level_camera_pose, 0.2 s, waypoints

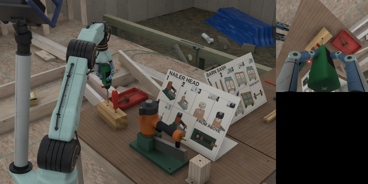R -175 732 1512, 3 100 -1, 67 -2 75, 36, tips 0 -19 142, 13 26 144, -29 -7 142. Base. Camera 971, 0 48 88, 100 1 0
R456683628503600499567498575036t500500500i500500500m500500500 B500500500

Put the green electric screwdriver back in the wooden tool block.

R456683628503600499567498575021t500518490i475472479m537502484
